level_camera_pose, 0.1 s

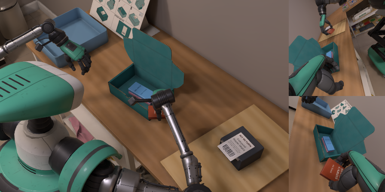R -9 1007 784, 0 100 0, -1 0 100, 53, tips 15 12 124, 21 80 126, 4 80 125, -13 80 122, -27 76 109. L -350 987 1009, -1 100 -1, -90 0 44, 35, tips 15 -22 124, 21 -72 125, 4 -72 125, -12 -72 122, -27 -74 109. Base. Camera 1157, -5 76 65, 100 6 0
R498752446500600500499500600053t500500500i500500500m500500500r500500500l500500500 L413747502499600499410500544035t500500500i500500500m500500500r500500500l500500500 B500500500

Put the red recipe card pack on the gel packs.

R498752446500600500499500600038t500521497i500489499m500493499r500497499 L412747502500600499410500544035 B495520486
